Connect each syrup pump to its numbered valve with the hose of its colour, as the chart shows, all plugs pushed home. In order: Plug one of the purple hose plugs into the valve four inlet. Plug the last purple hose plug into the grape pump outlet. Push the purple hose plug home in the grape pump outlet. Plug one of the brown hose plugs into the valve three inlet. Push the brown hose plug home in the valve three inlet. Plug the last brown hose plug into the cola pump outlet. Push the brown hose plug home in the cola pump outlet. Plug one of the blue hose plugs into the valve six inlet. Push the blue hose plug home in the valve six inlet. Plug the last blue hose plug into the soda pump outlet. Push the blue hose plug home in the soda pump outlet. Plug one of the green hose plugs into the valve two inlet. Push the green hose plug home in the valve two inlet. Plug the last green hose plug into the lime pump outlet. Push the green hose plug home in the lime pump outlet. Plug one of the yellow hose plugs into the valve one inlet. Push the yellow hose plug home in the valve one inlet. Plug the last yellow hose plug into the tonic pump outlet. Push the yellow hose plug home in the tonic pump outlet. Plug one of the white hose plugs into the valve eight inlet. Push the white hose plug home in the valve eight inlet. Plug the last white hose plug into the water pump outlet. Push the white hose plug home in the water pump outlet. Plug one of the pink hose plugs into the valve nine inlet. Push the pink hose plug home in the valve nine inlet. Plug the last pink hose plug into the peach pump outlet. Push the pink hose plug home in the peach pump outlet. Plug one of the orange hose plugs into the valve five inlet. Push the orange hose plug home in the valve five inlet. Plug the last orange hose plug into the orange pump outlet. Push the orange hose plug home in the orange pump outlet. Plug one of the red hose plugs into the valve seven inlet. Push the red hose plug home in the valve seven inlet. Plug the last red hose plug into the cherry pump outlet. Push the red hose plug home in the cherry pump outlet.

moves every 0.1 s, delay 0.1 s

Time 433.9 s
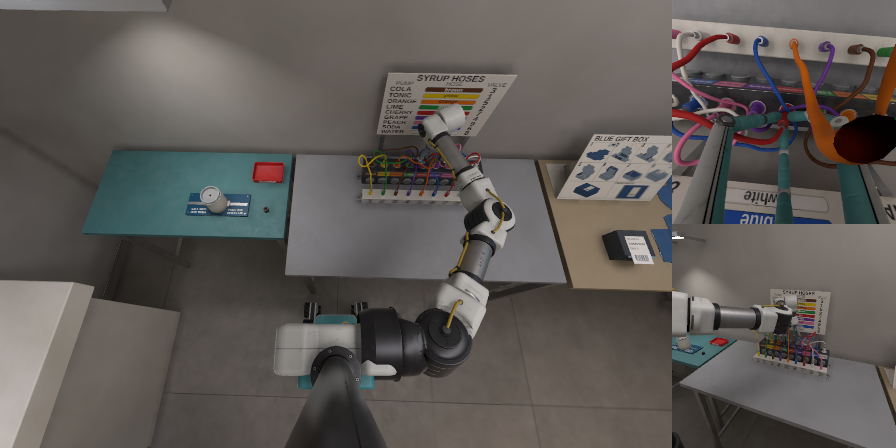C568 R592754426505599513411498545011t500489699i510507699m489507699e599678324 E500568

R495500498501500493500t500509497i489493496m512493495
R493500498501500490500t500508498i491494497m510494496
R492500498501500490500t500509497i489493496m511493495e495499503
R493500499501500493500t500510496i488492495m513492494
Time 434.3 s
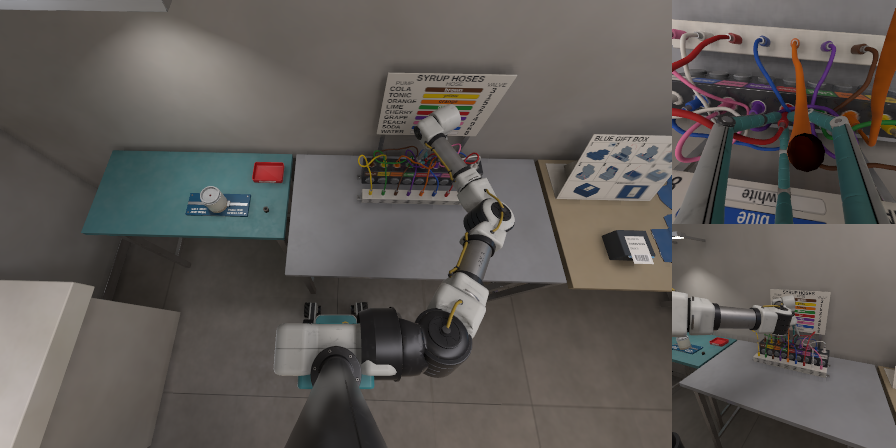C568 R592754426511598514411503545011t500489699i510507699m489506699e599678325 E500568

Rt500511496i487492495m514492494
Rt500508498i491494497m509495497
hold
hold
